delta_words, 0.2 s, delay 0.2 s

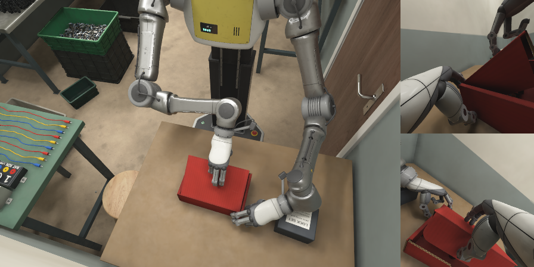R 17 822 354, -4 99 -13, -31 -14 -94, 66, tips 12 8 134, 26 91 135, 7 91 135, -11 44 71. L 81 919 241, -55 82 18, 74 37 56, 55, tips 13 -15 134, 25 -87 135, 7 -86 135, -11 -44 72. Base. Camera 1808, -6 84 53, 100 7 0

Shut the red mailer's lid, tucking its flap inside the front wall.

R left 1 down 1 near 1 tipaway 0 close 16t501508500i500500500m500499500r500500499 L right 0 tipaway 0 close 1t500500500i501503500m500500500r500500499 B500500500
